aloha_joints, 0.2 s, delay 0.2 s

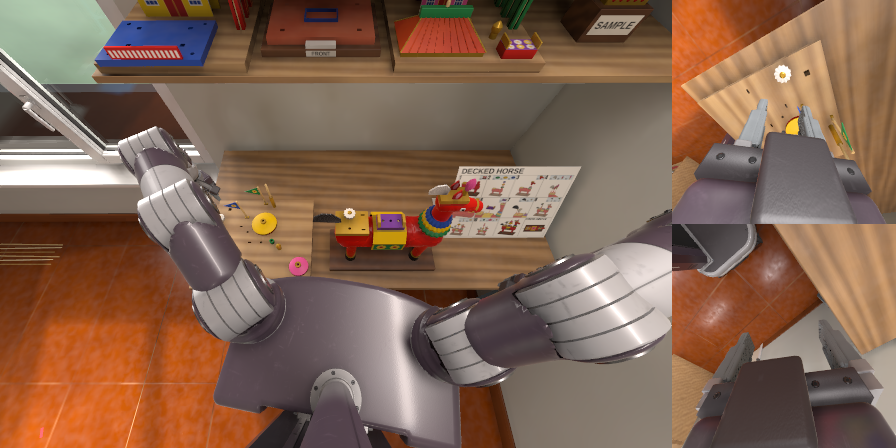R joints 57 25 43 109 12 3 -137, 218 -423 212, 2 -1 -100, 93 -36 2, 94. L joints 45 63 19 60 1 38 19, 414 540 172, 0 0 -100, 90 -44 1, 46. Torso joints 866. Base. Camera 4 12 962, 45 8 -89, 17 -99 0
[0.784, 1.101, 0.328, 1.050, 0.009, 0.659, 0.329, 0.49, 0.991, 0.430, 0.743, 1.902, 0.203, 0.051, -2.397, 1.00, 0.866, 0.000, 0.000, 0.000]

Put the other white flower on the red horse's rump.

[0.808, 1.405, 0.249, 0.804, 0.001, 0.675, 0.388, 0.49, 0.992, 0.430, 0.743, 1.902, 0.202, 0.049, -2.397, 1.00, 0.866, 0.000, 0.000, 0.000]
